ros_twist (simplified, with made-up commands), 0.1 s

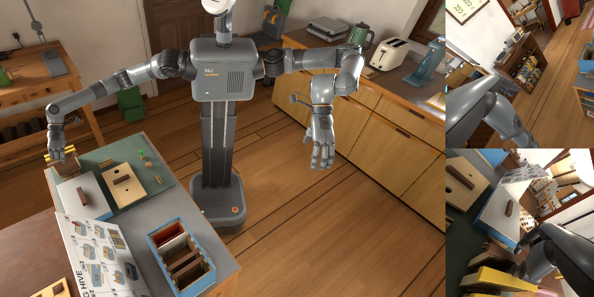R 226 -778 114, 16 -21 -97, 97 22 11, 9, tips 16 29 123, 25 64 125, 6 44 74, -13 40 66. L 557 252 443, 0 0 -100, -100 0 0, 96, tips 17 13 122, 29 -106 123, 6 -107 125, -18 -107 121. Base. Camera 1123 -123 1088, -68 9 -73, 9 99 3

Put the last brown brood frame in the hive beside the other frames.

right_twist: {linear: {x: 0.000, y: 0.000, z: 0.000}, angular: {x: 0.00, y: 0.00, z: 0.00}}
right_gripper: {position: 0.008}
right_thumb: {thumb_x: 0.000, thumb_y: 0.000, thumb_z: 0.000}
right_index: {index_x: -0.004, index_y: -0.028, index_z: 0.007}
right_middle: {middle_x: 0.000, middle_y: 0.000, middle_z: 0.000}
right_ring: {ring_x: 0.000, ring_y: 0.000, ring_z: 0.000}
left_twist: {linear: {x: 0.000, y: 0.000, z: 0.000}, angular: {x: 0.00, y: 0.00, z: 0.00}}
left_gripper: {position: 0.096}
left_thumb: {thumb_x: 0.000, thumb_y: 0.000, thumb_z: 0.000}
left_index: {index_x: 0.000, index_y: 0.000, index_z: 0.000}
left_middle: {middle_x: 0.000, middle_y: 0.000, middle_z: 0.000}
left_ring: {ring_x: 0.000, ring_y: 0.000, ring_z: 0.000}
cmd_vel: {linear: {x: 0.000, y: 0.000}, angular: {z: 0.00}}
